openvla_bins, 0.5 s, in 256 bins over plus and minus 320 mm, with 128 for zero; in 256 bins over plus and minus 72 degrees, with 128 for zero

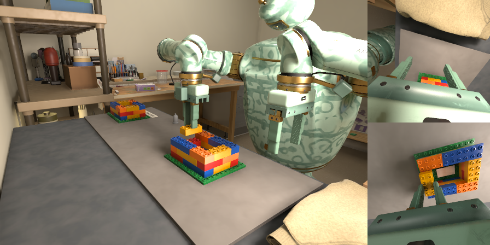R 21 1 682, 0 95 30, 58 24 -78, 24. L 229 46 501, -1 95 30, -81 17 -56, 80. Base. Camera 323, 0 -95 -30

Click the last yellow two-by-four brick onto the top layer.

128 133 130 123 125 134 1 128 128 128 128 128 128 186 128 128 128
